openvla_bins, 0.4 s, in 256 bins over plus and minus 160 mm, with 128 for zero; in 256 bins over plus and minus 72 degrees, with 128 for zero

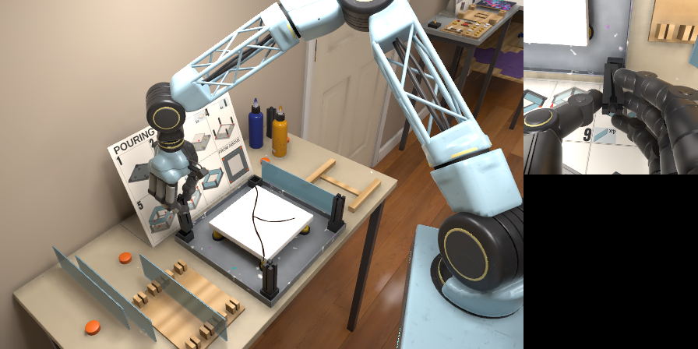R -207 61 1120, -1 74 68, -64 52 -57, 19, tips 0 -20 175, 30 12 176, 0 22 179, -30 12 176. Base. Camera 897, 0 -78 -62

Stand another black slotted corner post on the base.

127 129 130 125 126 130 6 128 128 128 128 128 128 128 128 128 128 128 128 128 128 128
